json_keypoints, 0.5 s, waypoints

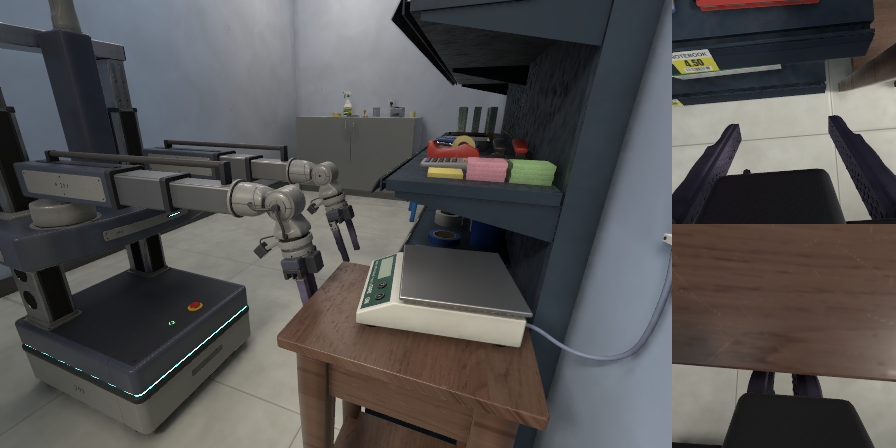R 761 -134 504, 24 0 -97, 0 -100 0, 13. L 730 171 512, 34 0 -94, 0 -100 0, 80. Camera 1016 -636 901, -36 87 -33, 92 38 0
{"right": {"points": [732.0, -134.0, 620.5, 760.7, -117.5, 504.0, 760.7, -150.8, 504.0]}, "left": {"points": [688.6, 170.5, 624.3, 729.7, 120.6, 511.5, 729.8, 220.6, 511.6]}}

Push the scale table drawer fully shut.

{"right": {"points": [679.3, -134.6, 622.5, 712.1, -98.1, 507.0, 712.2, -171.4, 507.1]}, "left": {"points": [688.3, 170.5, 624.3, 729.5, 120.5, 511.6, 729.5, 220.5, 511.7]}}
